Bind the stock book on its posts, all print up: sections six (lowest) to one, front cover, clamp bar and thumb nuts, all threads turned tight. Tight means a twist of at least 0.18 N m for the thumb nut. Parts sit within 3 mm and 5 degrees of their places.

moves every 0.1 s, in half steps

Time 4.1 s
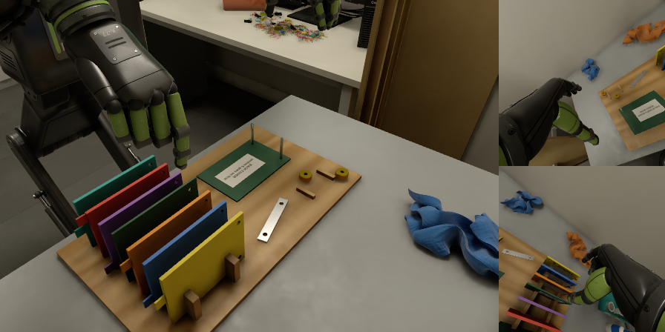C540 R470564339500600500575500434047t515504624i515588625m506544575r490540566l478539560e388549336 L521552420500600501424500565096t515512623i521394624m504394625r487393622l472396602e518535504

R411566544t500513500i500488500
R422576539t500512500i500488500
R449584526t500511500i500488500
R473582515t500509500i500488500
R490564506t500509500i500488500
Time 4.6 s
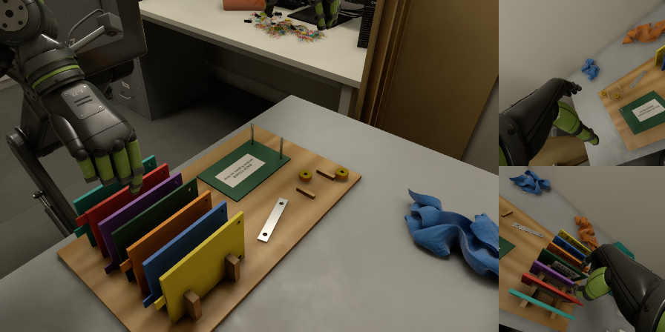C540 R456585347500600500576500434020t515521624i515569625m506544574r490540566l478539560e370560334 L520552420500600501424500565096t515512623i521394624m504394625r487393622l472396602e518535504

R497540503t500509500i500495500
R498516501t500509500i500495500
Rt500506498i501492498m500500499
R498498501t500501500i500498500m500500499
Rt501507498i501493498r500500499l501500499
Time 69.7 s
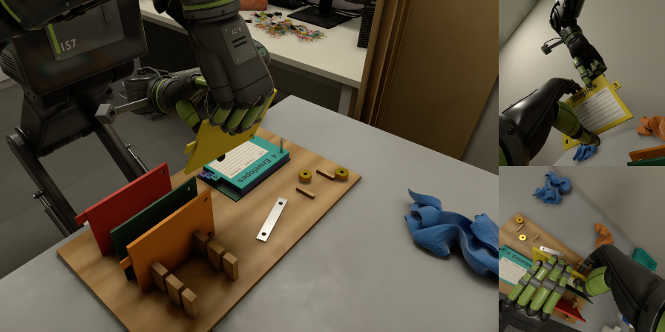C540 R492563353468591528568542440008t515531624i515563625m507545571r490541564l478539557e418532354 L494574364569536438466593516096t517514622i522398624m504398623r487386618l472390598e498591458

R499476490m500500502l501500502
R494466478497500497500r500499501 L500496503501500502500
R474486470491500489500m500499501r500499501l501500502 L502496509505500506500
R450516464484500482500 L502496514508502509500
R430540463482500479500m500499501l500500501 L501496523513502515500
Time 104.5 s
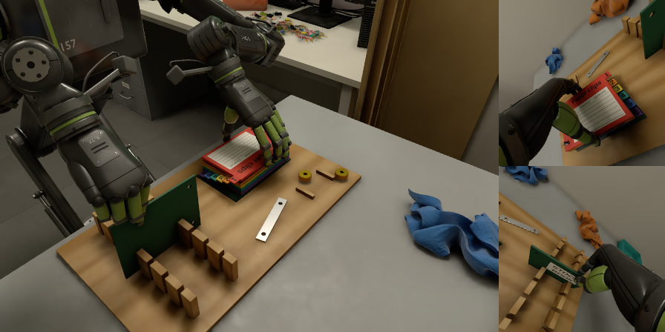C540 R459593340500600500575500434000t515537625i517550625m507544564r490541557l478541552e367552334 L500611401503600502427501568096t517515622i522399623m503399624r487386618l472389598e508591483

R498430501 Lt500502499i500498500m500498500r500498498l500498498
R498418501i502489496m500501499r499501499l500501499 L498494501t500504497i500496499m500496499r500495497l500496497
R500406503 L498476501t499507495i500489497m500486496r500490493l501495495
R504404502501498502500 L500454503499500498500t500511493i499484493m500485495l500495496e511476488
R517414496508498509500 L500428500496500495500t498505497i499489495m501489496r500496497l500498498e514464480
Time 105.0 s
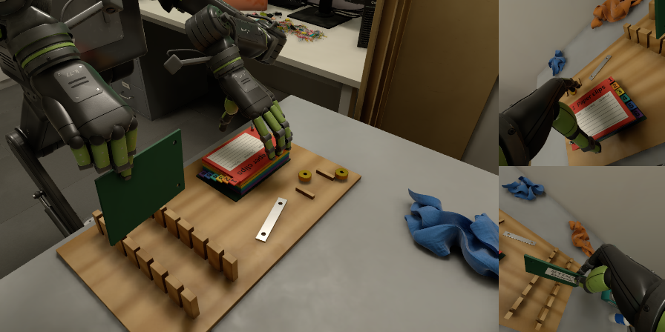C540 R460571339499600501576501435000t514537625i517550625m507545563r490542556l478542551e370543334 L500605401504600501427502568096t517525616i522385619m503385620r487377612l473386595e509588482

R533430490516500518500 L502414499491498489500t499499500i499495497r500503502l499500500e513462475
R546456486520500523500 L500424494481496482500i499500500m501500500r500506504e510474484
R551478485521500527500t503515495r500501500 L502442493471496472500i500501500
R555490490521500527500 L502452490465496466500i500501501
R560490498521500524500 L502454490464494465500
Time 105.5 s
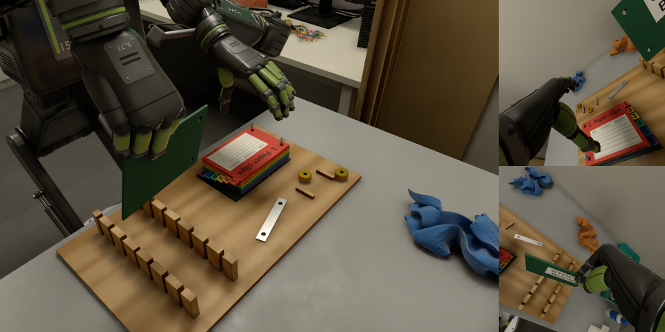C540 R472563336476595520572531438000t515537625i517550625m507545563r490543556l478542551e391535339 L501587397526594479429534561096t516522617i521384618m504383619r487383615l472386595e512583479

R566492524517502520500 L502456490464494465500
R573494548512502514500 L502456487464494465500
R571496563505500506500 L502456487466496464500e501498502
R559498565501500502500 L501456486464496465500e500498500
R542498554 L494458481465496466500e495504491
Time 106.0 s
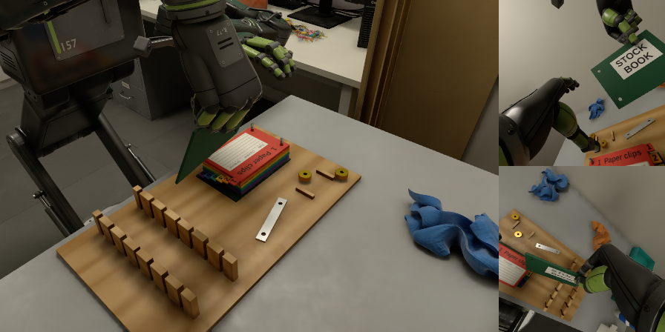C540 R490562350468591528568543441000t515537625i517550625m507545563r490543556l478542551e414531351 L503575393555569453444572540096t516522617i521384618m504384619r487383615l472386595e512583479

R527498534 L485464471467494468500e489508472
R512498516 L464476449474496473500e477512443
R501498504 L444488432479496479500e463516418
Rt504516494i502490496 L434496427483498483500e456512413
L435500432488498486500e453510422
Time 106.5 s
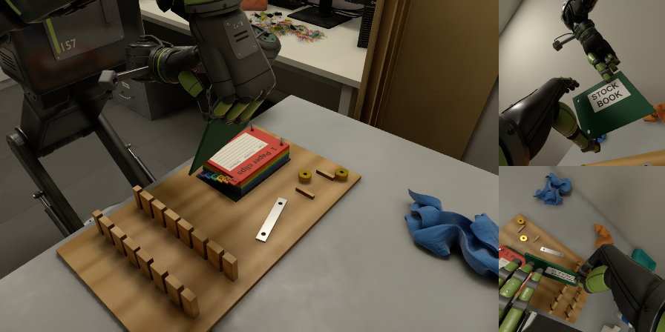C540 R493562353468591528568542440000t515537625i517550625m507545563r490543556l478542551e418531355 L492570377569545443460589521096t516522617i521384618m504384619r487383615l472386595e504586463

L450498448491498489500e462506441
L467500468493500495500e473504463
L483498486496500498500
hold
hold
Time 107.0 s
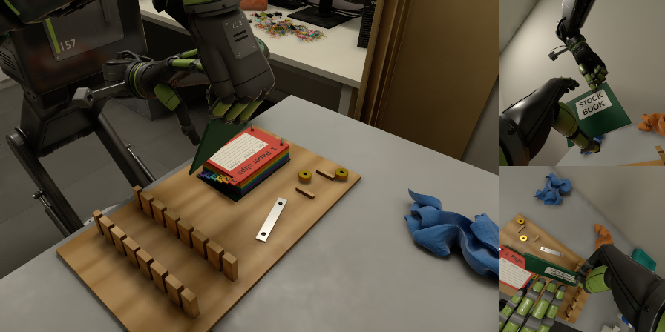C540 R492562353468591528569542441000t516537624i518550625m507545563r490543556l478542551e418531354 L486570370571540442463591517096t516522617i521384618m504384619r487383615l472386595e497587454

hold
L507502499503496495500
L515506492506492489500
L521508487505492488500
L524510485505492490500
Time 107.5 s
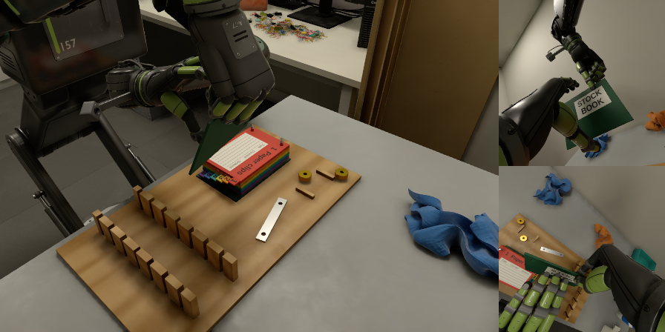C540 R492562353468591528569542441000t516537624i518550625m507545563r490543556l478542551e418531354 L489572368577537447469593519096t516522617i521384618m504384619r487383615l472386595e498586453

L527510485
L524508487
L515502492
L506496498
L501494502499500498500
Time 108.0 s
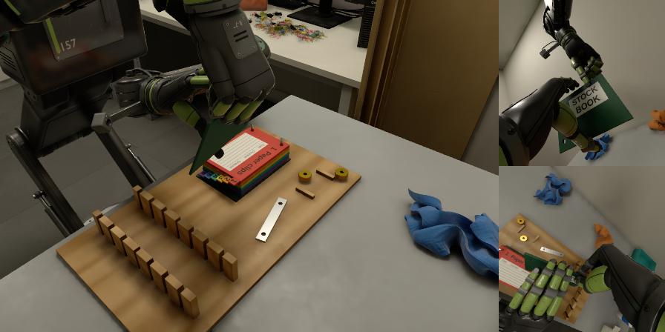C540 R492562353468591528569542441000t516537624i518550625m507545563r490543556l478542551e418531354 L494573365578536449469593519096t516522617i521384618m504384619r487383615l472386595e498586453

hold
hold
Lt502501501i501502502m499502502
Lt502495503i501506503m499507502
Lt501489505
Lt494495502i501506502m500507501
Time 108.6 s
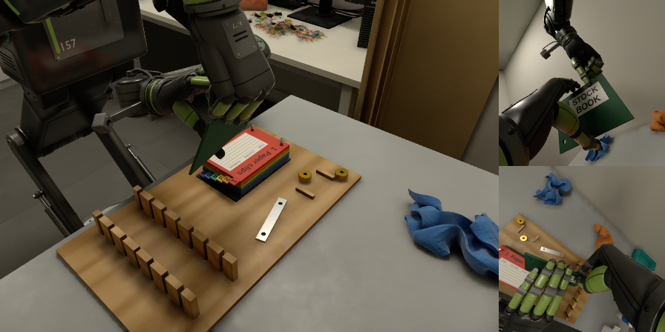C540 R492562353468591528569542441000t516537624i518550625m507545563r490543556l478542551e418531354 L494573365578536448470593519096t517519620i522389621m504389621r487383615l472386595e498586454

Lt493494502i500506502m500507501
Lt494495501i500506502m500507501
Lt494495502i500507502
Lt495493502m500507501
Lt497491503i500506502
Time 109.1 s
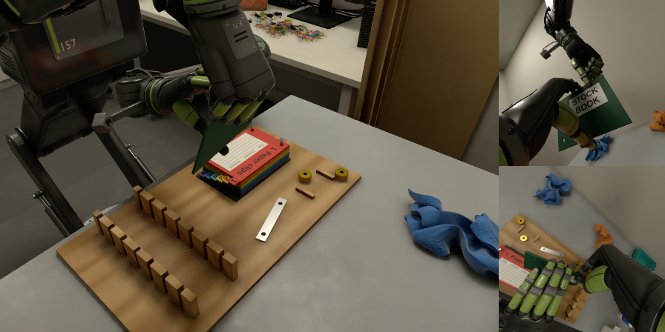C540 R492562353468591528569542441000t516537624i518550625m507545563r490543556l478542551e418531354 L494573365578536448470593519096t509518620i522393622m504393621r487383615l472386595e498586454

Lt499490503m500506501
Lt501491503
hold
Rt503512496i500493498 L497498503
Rt501504499i500498500
Rt500499500i500501500
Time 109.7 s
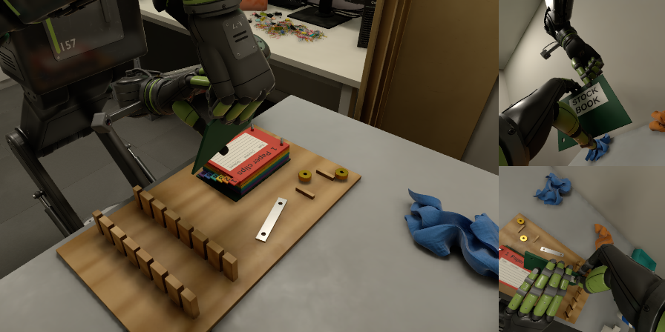C540 R492562353468591528569542441000t516537625i517551626m507545563r490543556l478542551e418531354 L494573365578536448470593519096t510517620i522393623m503392622r487383615l472386595e498586453

Rt500497500i500503501
Rt500495500i500504501
Rt500489500i498513500m500499505r500498503l501498503
Rt500494500i498510500m500498507r500497504l501497504
Rt500499500i499506499m500499508r500499505l500498504
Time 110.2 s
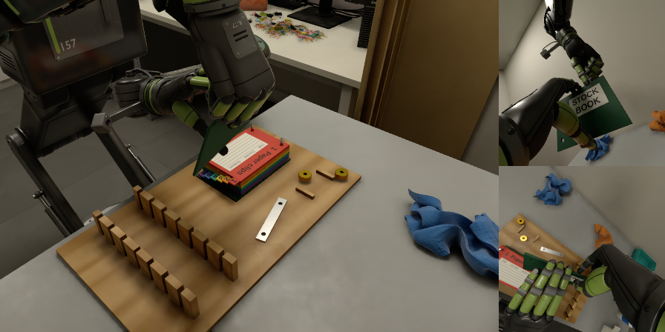C540 R492562353468591528569542441010t515528625i516561627m507544567r490541558l478540553e418531354 L494573365578536449470593519096t510518620i522393623m503393622r487383615l472386595e498586454

Rt500503500m500500504r500499503
Ri500499499m500501503r500500502l501498503
Rm500500502r500500502l501499503
R500496503r500500502
R502490499t500501500m500500502r500500502
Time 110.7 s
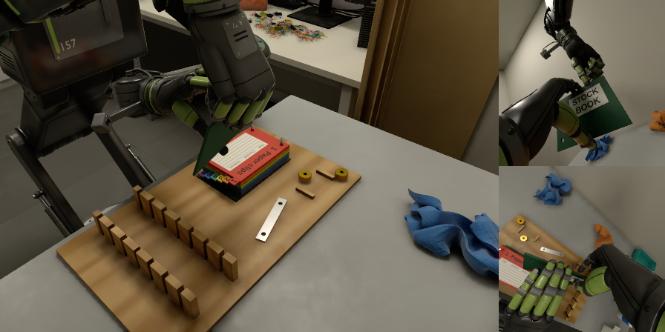C540 R493562353468591528569542441007t515531625i516562625m507544572r490541563l479538558e418530354 L494573365578536448470593519096t510518620i522393623m503393622r487383615l472386595e498586454

R501474489r500500502l500500502
R493464480497500497500r500500502 L500498503501500502500
R470476478491500489500r500500502 L501498507504500505500e507492502
R445494479486500483500 L501496513505500509500
R426508479482500479500 L500494521510502515500
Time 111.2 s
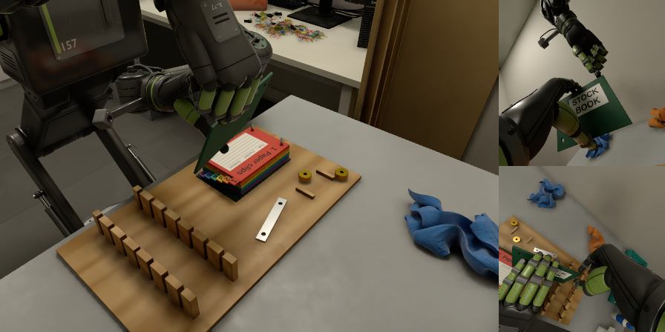C540 R488557348474594522571534438007t515531625i516562625m507544574r490540566l478538560e410529349 L494573367577540449467592521096t510518620i522393623m503393622r487383615l472386595e499585454

R416514483478502474500 L505494530517502522500
R409522487478502474500 L509494540521502530500
R406530489479500476500 L510496547525502534500
R406540492483498480500 L509500550527504537500e514494519
R410550497488498486500 L508504549527504540500e516492518
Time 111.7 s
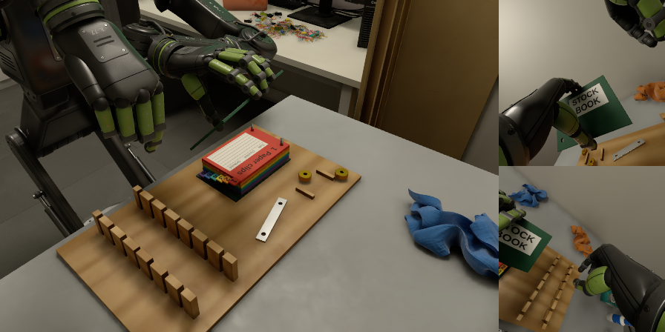C540 R464565343497600503575504434007t515531625i516562625m507544574r490540566l478538560e377538335 L495574377560568458444573539096t510518620i522393623m503393622r487383615l472386595e502585459

R416558501493500492500 L504514544527504540500e505502512
R425562505 L500530537530504540500e497514508
R437554504 L496544532530504540500e492518507
R454538503 L495550531527502540500
R474522504 L494550529529502539500e497516508
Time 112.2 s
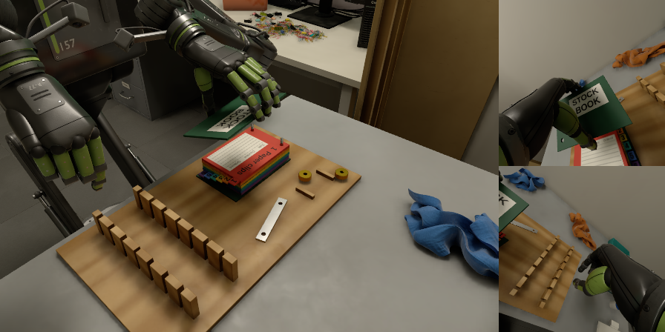C540 R446579342501600500575500434007t515531625i516562625m507544574r490540566l478538560e356546335 L494584387528594478425535556096t510518620i522393623m503393622r487383615l472386595e502589462

R490508504 L495550528529504539500e509498513
L495554525523504533500e518492524
L496564520517502525500e516498531
L498564513510500515500e507510529
L498550507
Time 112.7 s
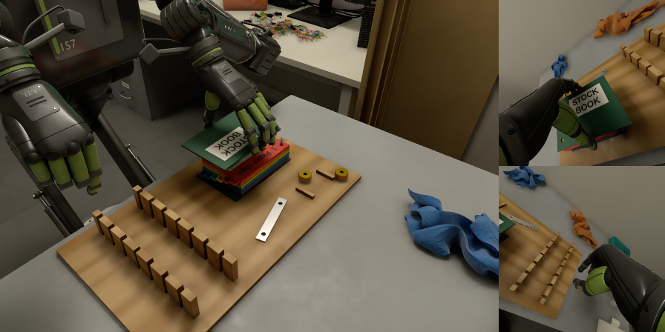C540 R445581342500600500575500434007t515531625i516562625m507544574r490540566l478538560e354546335 L492600393502600497421503562096t510518620i522393623m503393622r487383615l472386595e505589469

L497530503
L498512501
hold
hold
hold
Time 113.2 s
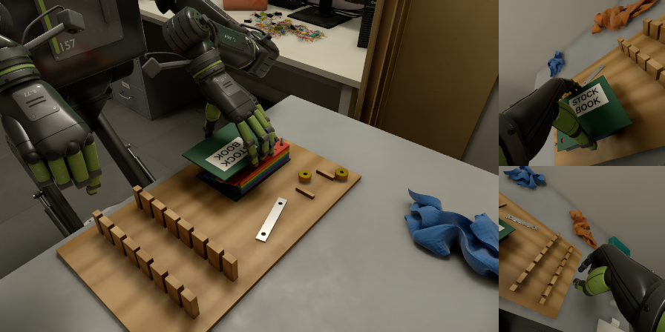C540 R445581342500600500575500434007t515531625i516562625m507544574r490540566l478538560e354546335 L491605393501600497421503562096t510518620i522393623m503393622r487383615l472386595e504591470

L517498520497500503500
L532500536495502504500
L536500541495502504500
L530500535495500504500
L517502520
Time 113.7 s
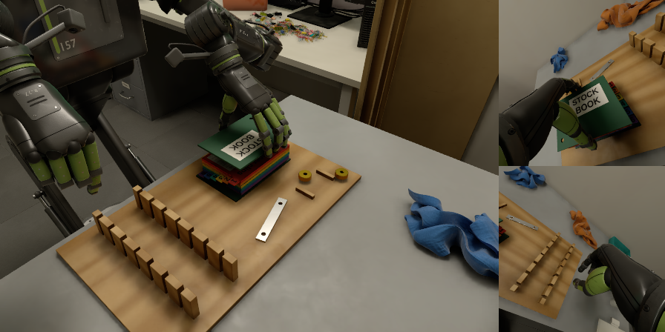C540 R445580343500600500575500434007t515531625i516562625m507544574r490540566l478538560e354546335 L499605401498600494421502562096t510518620i522393623m503393622r487383615l472386595e507593481

L507506508
L498508501
L498510501
L500512503
L500512503
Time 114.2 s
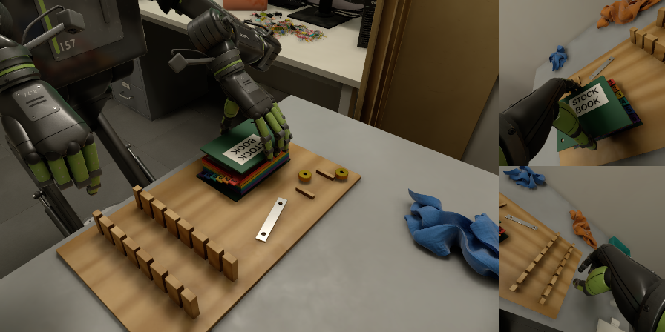C540 R445581342500600500575500434007t515531625i516562625m507544574r490540566l478538560e354546335 L499608401498600494422502562096t510518620i522393623m503393622r487383615l472386595e506594483

L498510501
L498508501
L500506503
hold
L501502504
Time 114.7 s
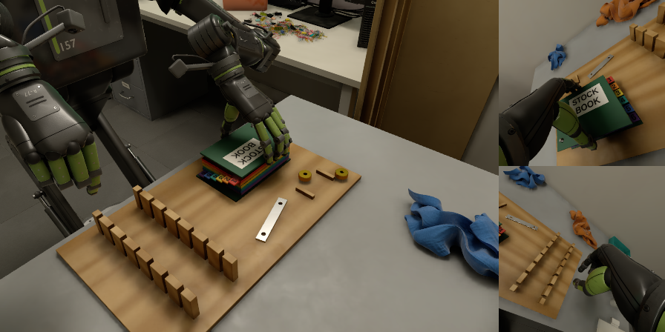C540 R445581342500600500575500434007t515531625i516562625m507544574r490540566l478538560e354546335 L499611401498600494422502562096t510518620i522393623m503393622r487383615l472386595e506595484

hold
L501502502
L500502500
L498502501
L498502501
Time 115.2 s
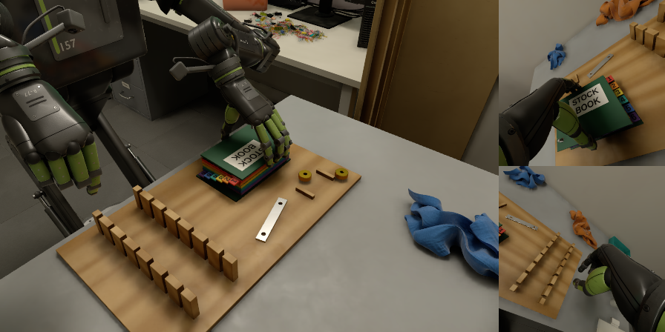C540 R445581342500600500575500434007t515531625i516562625m507544574r490540566l478538560e354546335 L499612401498600494422502562096t510518620i522393623m504393622r487383615l472386595e506595485

hold
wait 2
Lt500495502i500502501m500503501
Lt500499500i500500501m500500501
Lt500502499i500498499m500498499r500498498l500498498
Lt500504497i500496497m500496497r500495497l500496496
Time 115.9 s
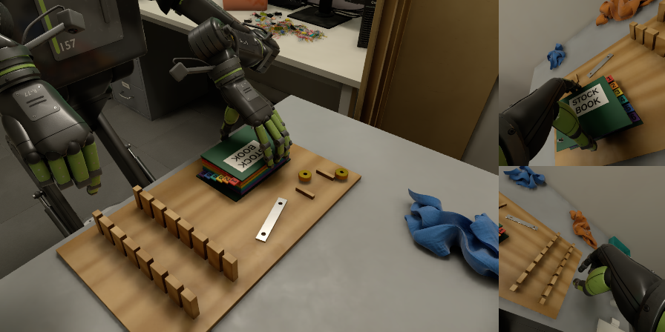C540 R445581342500600500575500434007t515531625i516562625m507544574r490540566l478538560e354546335 L499612401498600494422502562096t509519619i522392623m504391622r487382614l472385594e505596485

Lt501507496i500493495m500492495r500495496l500495496
Lt500505496i499492495m500492497r500499500l500499500
L500498503t503503498i499494497r500502502l500502502
Lt504500500
Lt510500500i500498499m500499500
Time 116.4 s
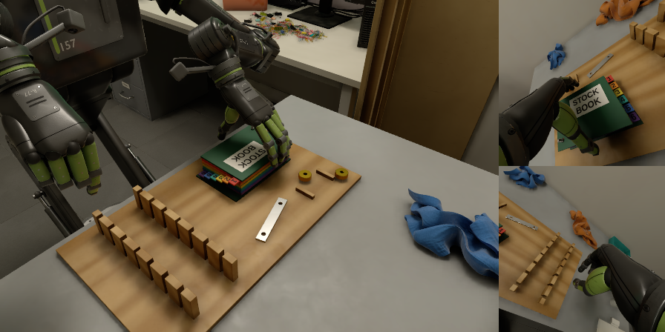C540 R445581342500600500575500434007t515531625i516562625m507544574r490540566l478538560e354546335 L499612401498600494422502562096t513524616i521383617m503383618r487381614l472386595e506596485

Lt502500499
Lt500500499m501499500
Lt498500500
L500484503
L500462503
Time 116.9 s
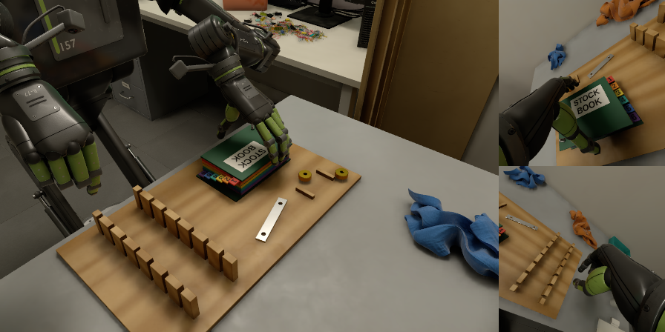C540 R445581342500600500575500434007t515531625i516562625m507544574r490540566l478538560e354546335 L499610401498600494421502562096t515524616i522382617m504382618r487381615l472387596e506595484

L498446501
L498446501e513472481
L497462503
L500482503
L500494503
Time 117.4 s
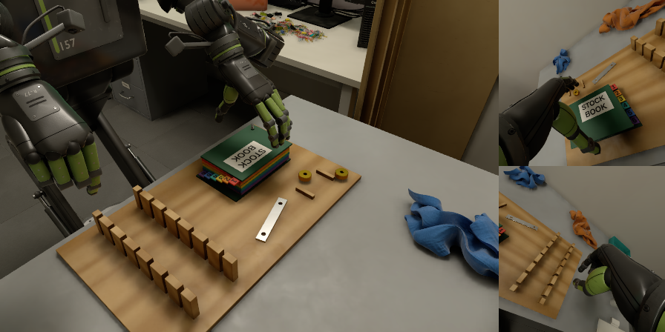C540 R445581342500600500575500434007t515531625i516562625m507544574r490540566l478538560e354546335 L499601401498600494421502562096t515524616i522382617m504382618r487381615l472387596e508590481

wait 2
Li500501501
Lt500497502i500503503m500501502r500508503l500499499
Lt500493505i501508506m501505504r500541502l501520510
Lt502490506i502512507m502509506r501573477l504555506
Lt501490505i502509505m502510506r502565456l506571479
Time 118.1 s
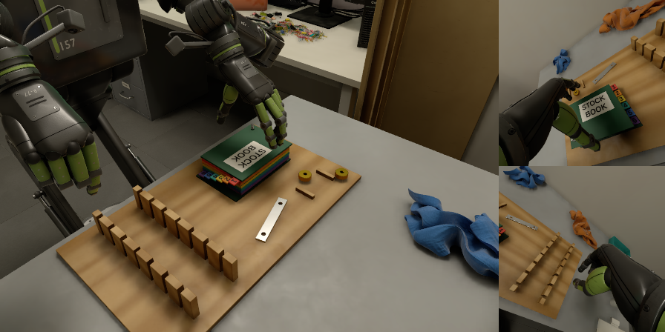C540 R445581342500600500575500434007t515531625i516562625m507544574r490540566l478538560e354546335 L499601401498600494421502562096t516519621i523389622m505386622r489423616l474409606e508590480

Lt500494502r501537455l505551457
Lt499497501l502521460
Lm500502500r501502491l500502481
Lr501500498l501500496
Lr500500495l501500497
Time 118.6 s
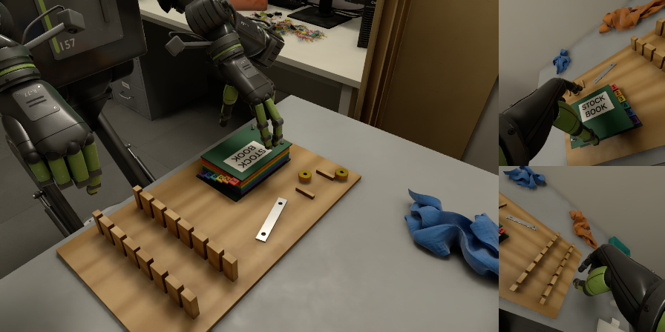C540 R445581342500600500575500434007t515531625i516562625m507544574r490540566l478538560e354546335 L499601401498600494421502562096t515513623i524396625m506394625r490460570l478461563e508590480

L503498495t500488502i500512501m500512500r500500496
L507498481503496497500
L508496469506494498500t500488501i500511500m500512500l500500499
L508496464504494499500t500490500i500508499m500512500
L511498464504494499500t500491500i500510500m500512500
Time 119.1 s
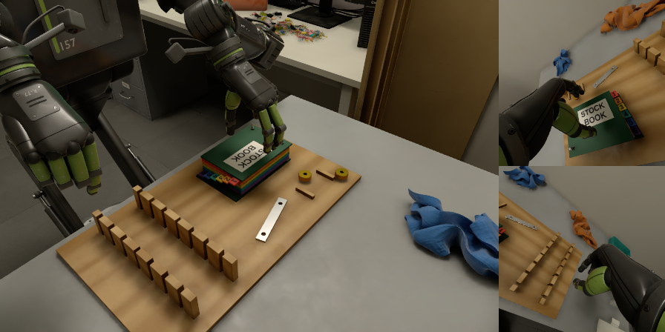C540 R445581342500600500575500434007t515531625i516562625m507544574r490540566l478538560e354546335 L500600395499600497419501559074t515498625i523410626m506409625r490460566l479461560e507588474

L512498463504492499500t500490500i500511500m500512500
L511498464503492497500t500490500i500512500m500512500
L511498464502492499500t500491500i500511500m500512500
L511498464500492500500t500491500i500512500m500512500
L511496464500492500500t500491500i500505500m500505500
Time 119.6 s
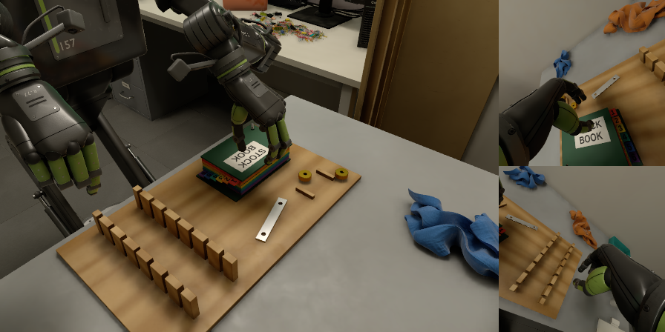C540 R445581342500600500575500434007t515531625i516562625m507544574r490540566l478538560e354546335 L504600384500600500415500553041t515484625i523427626m506428626r490460566l479461560e504585464

L511496464500494500500t500490500i500505500m500505500
L512498463499494498500t500497499i500504499m500503499r500500499e495480470
L512498463499492498500t500496500i500503500m500502500e500468473
L511498464500492500500t500496499i500503499m500502499e500464473
L511498464500492500500t500490498i500504499m500504499r500499498l500500498e499462474
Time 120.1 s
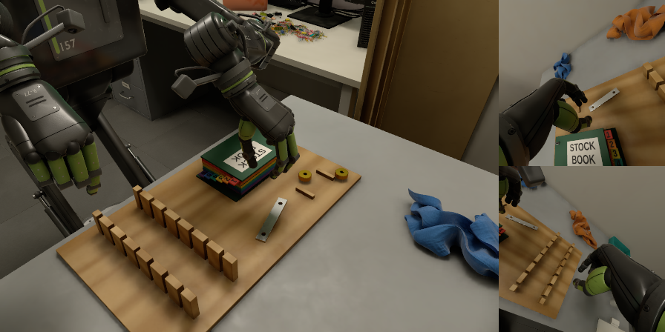C540 R445581342500600500575500434007t515531625i516562625m507544574r490540566l478538560e354546335 L507600374500600500412500547027t516475625i523433625m506433625r490460566l479461560e503579455

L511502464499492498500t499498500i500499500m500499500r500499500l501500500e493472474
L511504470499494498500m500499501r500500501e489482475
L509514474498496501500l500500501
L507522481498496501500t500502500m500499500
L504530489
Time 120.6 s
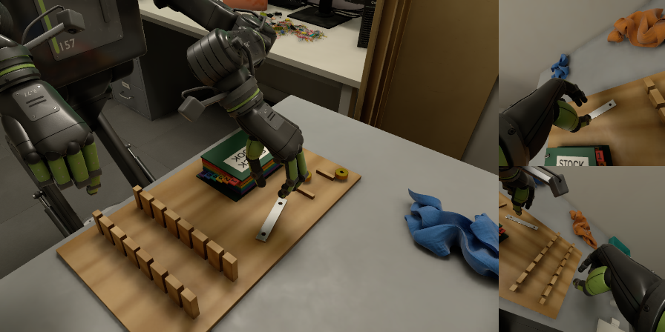C540 R445581342500600500575500434007t515531625i516562625m507544574r490540566l478538560e354546335 L510604365500600500409500542025t515473624i523433625m506433625r490460566l479461560e500575449

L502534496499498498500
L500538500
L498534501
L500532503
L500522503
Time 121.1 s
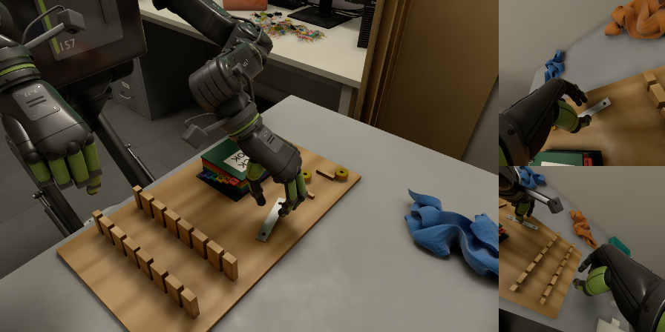C540 R445581342500600500575500434007t515531625i516562625m507544574r490540566l478538560e354546335 L510613364500600500409501542026t515474624i523433625m506432625r490460566l478461560e499580450

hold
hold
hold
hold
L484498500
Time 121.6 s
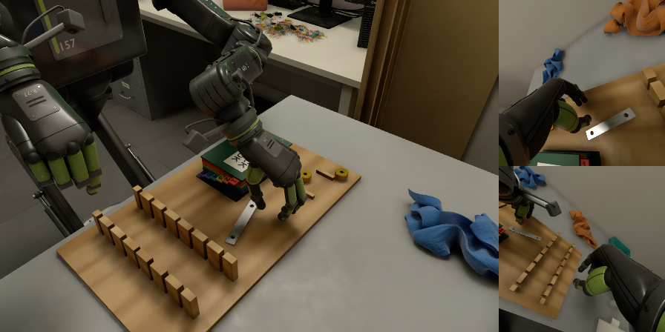C540 R445581342500600500575500434007t515531625i516562625m507544574r490540566l478538560e354546335 L510615364500600500409501542026t515474624i523433625m506432625r490460566l478461560e498580450

L467500499
L462500499501500502500
L470498499
L483498502
hold
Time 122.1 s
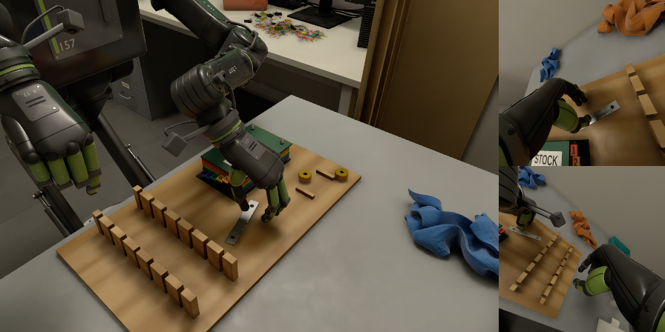C540 R444581342500600500575500434007t515531625i516562625m507544574r490540566l478538560e354546335 L503615363500600500409500542026t515474624i523433625m506432625r490460566l478461560e496581448

hold
hold
L487498501
L475498498500498500500
L472498498
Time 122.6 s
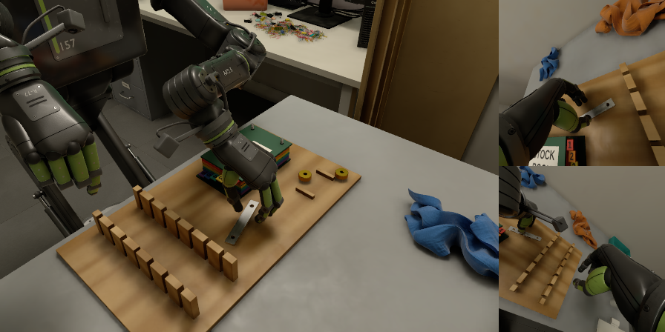C540 R445581342500600500575500434007t515531625i516562625m507544574r490540566l478538560e354546335 L499615363500600500409500541026t515474624i523433625m506432625r490460566l478461560e495582447

L479498500
L487498501497500500500
hold
hold
hold
hold
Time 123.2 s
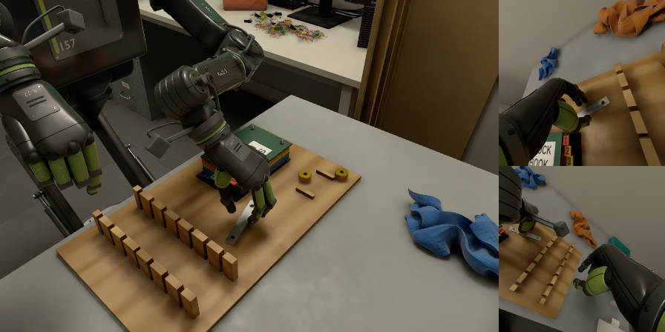C540 R445581342500600500575500434007t515531625i516562625m507544574r490540566l478538560e354546335 L497615362500600499409500541026t515474624i523433625m506432625r490460566l478461560e494582446

L500502503
L501506504501500502500
L501510504
L500510503e502498499
L500508503502500499500
